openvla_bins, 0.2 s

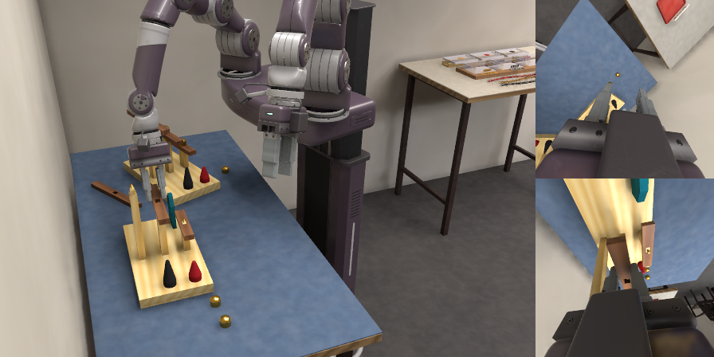R -271 39 1312, 12 97 19, 94 -17 28, 23. L 19 -16 1039, -9 98 18, -55 10 -83, 46. Base. Camera 845, -1 -88 -48

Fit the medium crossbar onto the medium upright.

129 132 130 128 128 128 1 128 128 128 128 128 128 124 128 128 128
